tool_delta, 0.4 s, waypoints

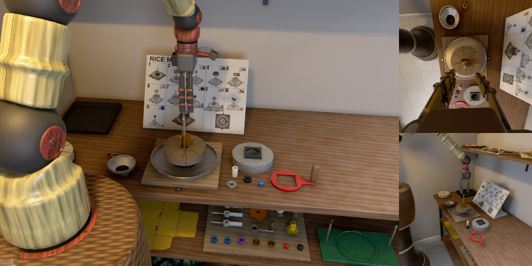R -33 582 1093, 0 100 -1, 11 1 99, 54. Base. Camera 840, 1 54 84, 100 -1 0

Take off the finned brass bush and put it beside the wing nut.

R513498573500500509500 B500500500
